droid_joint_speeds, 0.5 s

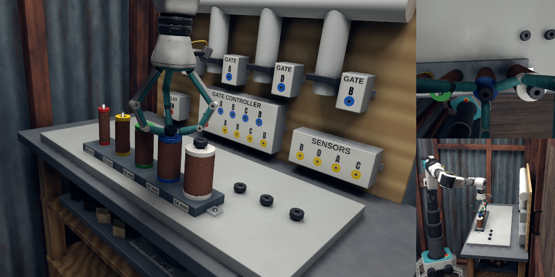R joints 25 93 -44 137 78 -75 -164, 351 -413 972, 0 0 -100, -86 -51 -1, 33, tips 0 -23 167, 20 11 167, -20 11 167. Torso joints 465. Base. Camera -221 -640 1196, 91 24 -32, 28 -96 7

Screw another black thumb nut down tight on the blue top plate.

[0.00, 0.00, 0.00, 0.00, 0.00, 0.00, 0.39, 0.90, 0.000, 0.006, 0.001, -0.011, -0.006, 0.000, 0.011, -0.007, 0.000, 0.000, 0.000, 0.000, 0.000]
